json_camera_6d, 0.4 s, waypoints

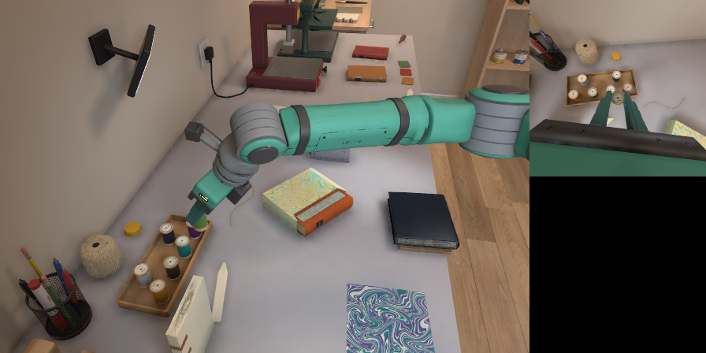R -132 73 763, -45 50 74, 50 -55 67, 28. Camera 658, -4 -78 -62
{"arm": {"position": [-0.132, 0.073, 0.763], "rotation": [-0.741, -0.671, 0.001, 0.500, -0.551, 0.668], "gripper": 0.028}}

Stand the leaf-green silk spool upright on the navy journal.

{"arm": {"position": [0.014, 0.057, 0.789], "rotation": [-0.666, -0.740, 0.094, 0.636, -0.497, 0.591], "gripper": 0.020}}
